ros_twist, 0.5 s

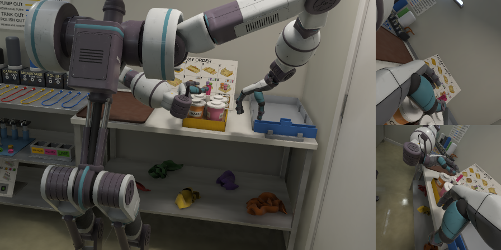R 447 -517 942, -1 0 -100, 58 81 0, 82, tips 21 7 153, 30 109 155, 6 109 155. L 609 -277 998, 74 -67 3, -67 -74 -4, 46, tips 22 -25 154, 30 -91 155, 6 -91 155. Base. Camera -1121 -403 1452, 93 10 -35, 13 -99 6

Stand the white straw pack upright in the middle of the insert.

right_twist: {linear: {x: 0.000, y: 0.000, z: 0.000}, angular: {x: 0.00, y: 0.00, z: 0.00}}
right_gripper: {position: 0.082}
right_thumb: {thumb_x: 0.000, thumb_y: 0.000, thumb_z: 0.000}
right_index: {index_x: 0.000, index_y: 0.000, index_z: 0.000}
right_middle: {middle_x: 0.000, middle_y: 0.000, middle_z: 0.000}
left_twist: {linear: {x: -0.106, y: 0.069, z: 0.044}, angular: {x: -0.01, y: 0.00, z: 0.00}}
left_gripper: {position: 0.046}
left_thumb: {thumb_x: 0.000, thumb_y: 0.000, thumb_z: 0.000}
left_index: {index_x: 0.000, index_y: 0.000, index_z: 0.000}
left_middle: {middle_x: 0.000, middle_y: 0.000, middle_z: 0.000}
cmd_vel: {linear: {x: 0.000, y: 0.000}, angular: {z: 0.000}}
